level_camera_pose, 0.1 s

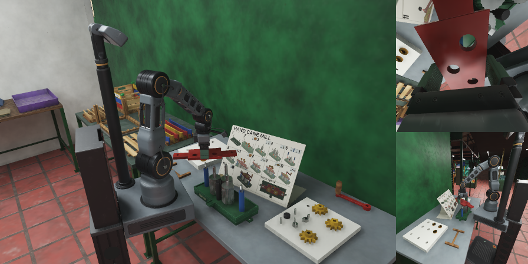R -17 684 1329, -1 100 0, -2 0 -100, 90. Base. Camera 918, -3 40 92, 100 7 0
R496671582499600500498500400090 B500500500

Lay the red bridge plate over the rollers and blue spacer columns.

R499669578500600499480499402068
